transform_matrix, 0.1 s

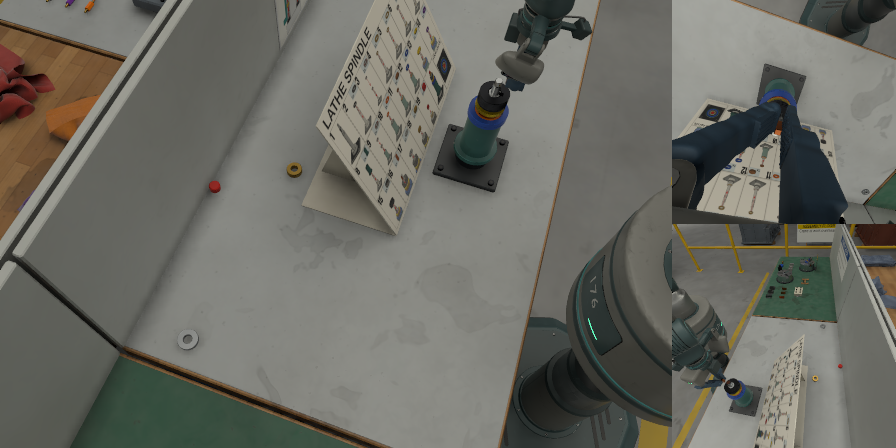R 275 -396 273, -1 0 -100, 33 94 0, 7. Base. Camera 591 341 1116, 1 -46 -89, -100 -2 1
matrix: -0.944 0.331 -0.007 0.275 0.331 0.944 0.004 -0.396 0.008 0.002 -1.000 0.273; gripper: 0.007
base: 0.000 0.000 0.000

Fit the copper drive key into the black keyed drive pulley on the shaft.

matrix: -0.944 0.331 -0.007 0.276 0.331 0.944 0.004 -0.395 0.008 0.001 -1.000 0.261; gripper: 0.004
